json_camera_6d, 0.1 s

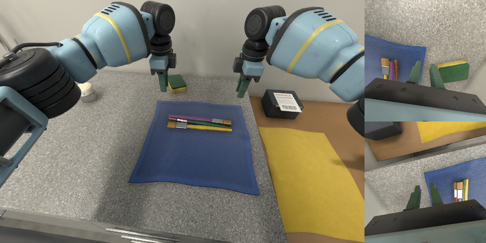R 202 -105 542, -1 68 74, -11 73 -67, 24. L -64 -129 561, 0 68 73, 12 -73 68, 24. Base. Head 7 47. Camera 833, 0 -68 -73
{"right": {"position": [0.202, -0.105, 0.542], "rotation": [0.993, 0.094, -0.067, -0.114, 0.730, -0.673], "gripper": 0.024}, "left": {"position": [-0.064, -0.129, 0.561], "rotation": [-0.993, -0.085, 0.082, 0.119, -0.727, 0.676], "gripper": 0.024}, "base": [0.000, 0.000, 0.000], "head": [0.121, 0.821]}

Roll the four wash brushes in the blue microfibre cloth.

{"right": {"position": [0.202, -0.104, 0.544], "rotation": [0.993, 0.095, -0.066, -0.115, 0.731, -0.672], "gripper": 0.024}, "left": {"position": [-0.065, -0.127, 0.562], "rotation": [-0.993, -0.085, 0.082, 0.118, -0.728, 0.675], "gripper": 0.024}, "base": [0.000, 0.000, 0.000], "head": [0.121, 0.824]}
